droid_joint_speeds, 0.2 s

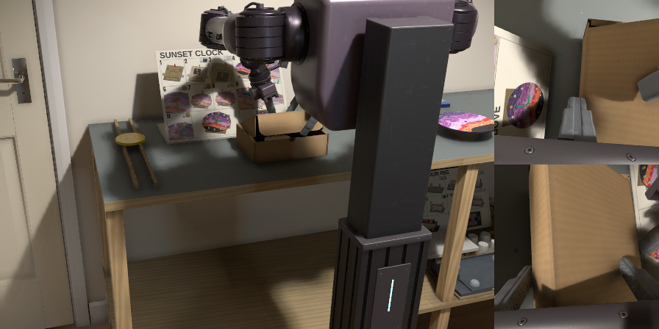R joints 93 40 -114 108 -39 -6 59, 488 -44 103, 22 43 -87, 97 2 26, 105. L joints 82 5 -98 44 -66 17 43, 609 -11 83, -2 -34 -94, -100 -1 2, 0. Torso joints 795. Base. Camera -1040 609 695, 87 -28 -41, -30 -95 2

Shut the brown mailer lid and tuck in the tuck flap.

[0.00, -0.11, 0.06, -0.28, -0.11, 0.31, -0.01, 0.05, 0.00, 0.02, 0.01, 0.05, 0.00, -0.03, 0.02, 1.00, 0.000, 0.000, 0.000, 0.00]
